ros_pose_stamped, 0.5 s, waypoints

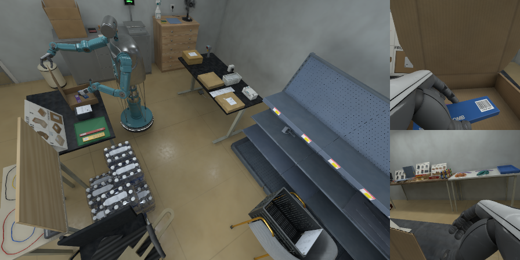R 699 -236 1021, 2 77 -64, 100 -3 0, 30, tips 15 24 124, 21 69 125, 4 69 125. L 501 36 843, 23 -63 -74, -94 -34 0, 22, tips 16 -21 124, 15 -71 125, 7 -45 63. Base. Camera 312 1677 2104, -42 -46 -78, -85 50 16
right_pose: {position: {x: 0.6994, y: -0.2363, z: 1.0210}, orientation: {x: -0.650, y: -0.632, z: -0.303, w: 0.295}}
right_gripper: {position: 0.0302}
right_thumb: {thumb_x: 0.0147, thumb_y: 0.0239, thumb_z: 0.1243}
right_index: {index_x: 0.0213, index_y: 0.0690, index_z: 0.1251}
right_middle: {middle_x: 0.0042, middle_y: 0.0692, middle_z: 0.1249}
left_pose: {position: {x: 0.5014, y: 0.0363, z: 0.8431}, orientation: {x: 0.763, y: -0.536, z: 0.297, w: 0.206}}
left_gripper: {position: 0.0219}
left_thumb: {thumb_x: 0.0158, thumb_y: -0.0215, thumb_z: 0.1242}
left_index: {index_x: 0.0155, index_y: -0.0714, index_z: 0.1252}
left_middle: {middle_x: 0.0065, middle_y: -0.0454, middle_z: 0.0631}
base: {forward: 0.0000, left: 0.0000, turn_left: 0.000}

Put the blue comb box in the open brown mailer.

right_pose: {position: {x: 0.6994, y: -0.2363, z: 1.0210}, orientation: {x: -0.649, y: -0.632, z: -0.304, w: 0.295}}
right_gripper: {position: 0.0301}
right_thumb: {thumb_x: 0.0148, thumb_y: 0.0243, thumb_z: 0.1238}
right_middle: {middle_x: 0.0042, middle_y: 0.0691, middle_z: 0.1250}
left_pose: {position: {x: 0.4964, y: -0.0062, z: 0.7705}, orientation: {x: 0.709, y: -0.608, z: 0.272, w: 0.233}}
left_gripper: {position: 0.0068}
left_thumb: {thumb_x: 0.0166, thumb_y: -0.0311, thumb_z: 0.1224}
left_index: {index_x: 0.0163, index_y: -0.0631, index_z: 0.1238}
left_middle: {middle_x: 0.0065, middle_y: -0.0449, middle_z: 0.0634}
base: {forward: 0.0001, left: 0.0003, turn_left: 0.000}
